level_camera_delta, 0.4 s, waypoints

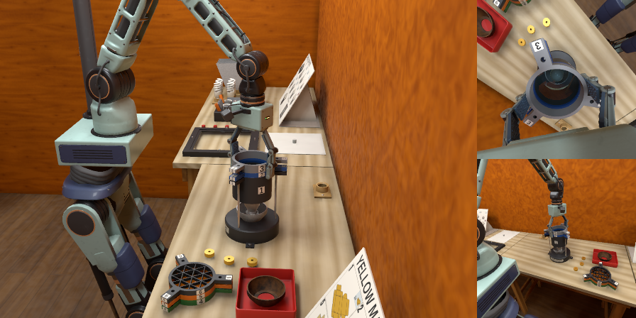R 32 522 1166, 0 100 0, -79 0 61, 107. Base. Camera 718, 0 39 92, 100 1 0

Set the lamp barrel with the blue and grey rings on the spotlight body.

R500508500501500499491
